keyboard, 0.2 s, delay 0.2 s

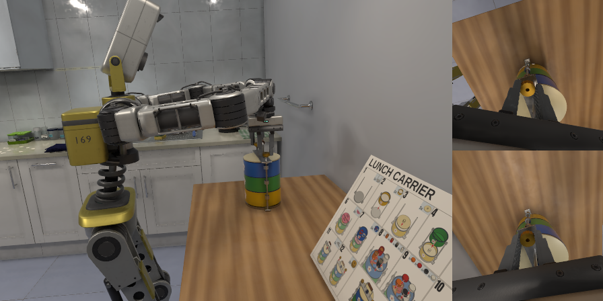R 118 267 1042, 0 100 0, -100 0 0, 24. L 103 266 1196, 0 100 0, 91 0 -41, 24. Base. Camera 481, -1 24 97, 100 6 0

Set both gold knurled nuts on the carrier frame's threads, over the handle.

R> f5 x9 L> f6 x10
